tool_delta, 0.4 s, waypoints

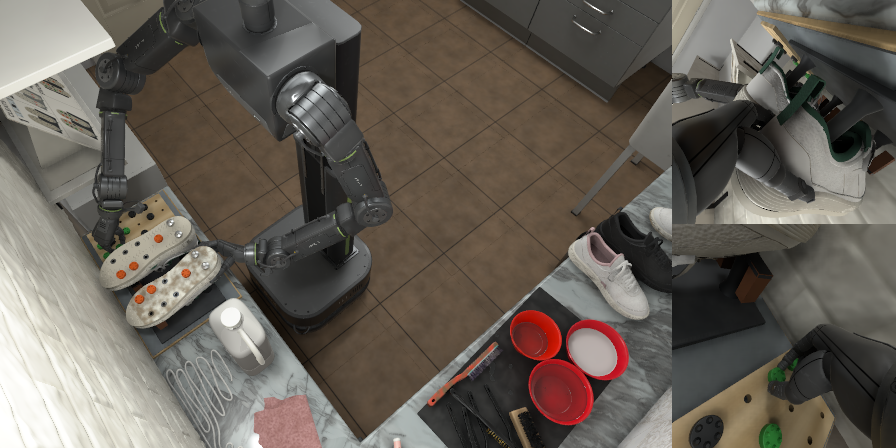R -627 1233 616, 0 100 0, -45 0 -89, 8, tips 13 25 105, 13 53 105, 6 37 59, -9 34 53, -18 33 48. L -347 1145 512, -76 -7 -65, 65 -1 -76, 68, tips 13 7 104, 17 -71 106, 4 -76 106, -10 -77 103, -22 -78 90. Base. Camera 1271, 0 87 49, 100 0 0

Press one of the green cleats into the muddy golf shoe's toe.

R507505418501501498492t501514496i502488496m500500495r500500497l500500497 L500500500500500500485t496468502i499518498m501514498r500505500l500501500 B500500500
